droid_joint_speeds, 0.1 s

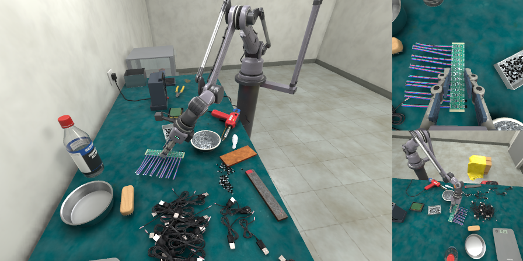R joints -9 58 134 -32 79 73, 631 -27 810, 28 -49 -83, -87 -49 0, 29. Camera 934 398 1282, -60 -52 -61, -63 77 -4

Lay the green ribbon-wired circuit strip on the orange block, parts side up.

[-0.10, -0.36, -0.03, 0.00, 0.01, 0.01, 0.76]
